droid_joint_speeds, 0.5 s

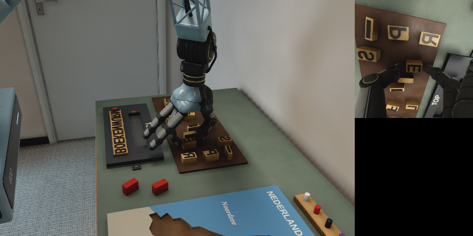R joints 2 42 25 116 -31 31 -134, 602 180 32, -4 0 -100, -100 2 4, 43, tips 0 -34 176, 30 125 157, 0 33 178, -30 125 157. Torso joints 495. Camera 285 -516 536, 32 81 -50, 93 -37 1

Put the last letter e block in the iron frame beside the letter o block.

[0.00, 0.00, 0.00, 0.00, 0.00, 0.00, 0.00, 0.78, 0.000, 0.009, -0.002, 0.000, 0.000, 0.000, 0.000, -0.008, 0.000, 0.000, 0.000, 0.000, 0.000]
